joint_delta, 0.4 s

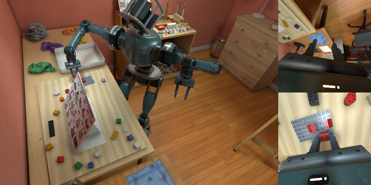R joints 99 101 -113 117 -89 68 -44, 321 -429 75, 13 19 -97, 85 -53 1, 31. L joints 108 107 -76 139 -90 95 -136, 305 413 283, 45 11 -88, -25 97 0, 50. Torso joints 381. Base. Camera 1100 492 1037, -65 -29 -71, -47 88 7

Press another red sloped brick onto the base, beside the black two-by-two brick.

R496507455502482464476470 L500501499501499498500500 T501
